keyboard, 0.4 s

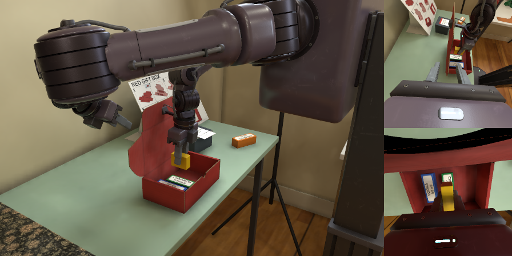R -29 523 983, -8 100 4, 51 0 86, 24. L -192 351 862, 42 64 65, 86 -6 -50, 40. Base. Camera 632, 1 39 92, 100 -1 0

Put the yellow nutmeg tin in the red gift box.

R> f44 x7
